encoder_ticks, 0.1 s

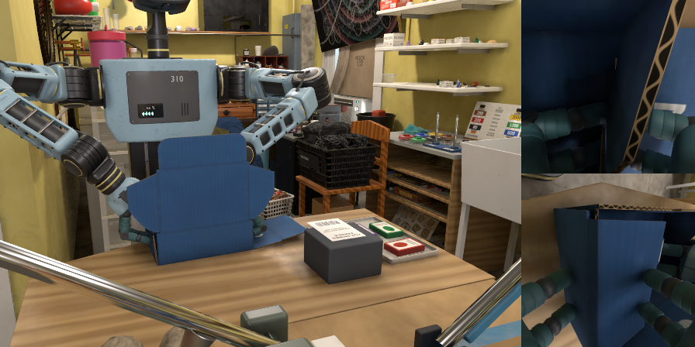R joints 105 48 -130 110 -51 29 116, 439 -75 940, 4 64 -77, -6 77 64, 60, tips 19 -38 120, 19 38 119, -19 37 120, -19 -39 120. L joints 91 30 -116 100 -94 65 162, 440 107 871, 1 1 -100, -3 100 1, 0, tips 18 7 105, 19 -5 105, -19 -5 105, -19 7 105. Torso joints 743. Base. Camera 1385 -194 1290, -91 34 -24, 35 94 -1
3238,2591,569,3295,1464,2373,3373,60,19,-38,120,19,38,119,-19,37,120,-19,-39,120,3084,2393,727,3185,974,2792,3894,0,18,7,105,19,-5,105,-19,-5,105,-19,7,105,743,0,0,2048

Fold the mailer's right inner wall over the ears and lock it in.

3267,2547,545,3297,1392,2373,3473,60,19,-38,121,19,41,118,-19,38,120,-19,-38,120,3071,2384,721,3172,967,2781,3894,0,19,-5,96,19,12,89,-19,12,89,-19,-12,88,743,0,0,2048
